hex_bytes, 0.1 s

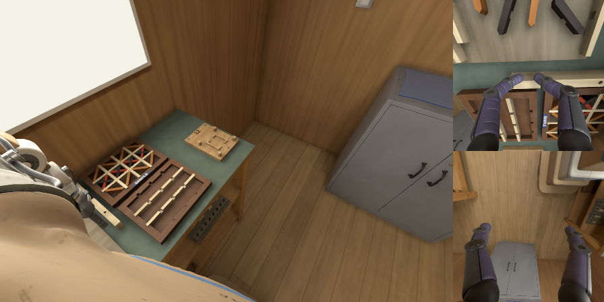R 451 349 -61, 0 100 0, -85 0 52, 126, tips 0 -74 146, 0 74 147. L -405 631 259, 3 100 1, -82 1 57, 17, tips 0 17 146, 0 -16 147. Base. Head 31 49. Camera 692, 0 75 66, 100 0 0

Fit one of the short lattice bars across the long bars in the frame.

8008008008008008000008008008008008008008DF8DF8097FA80880BDD4800800800800800800800800800800800
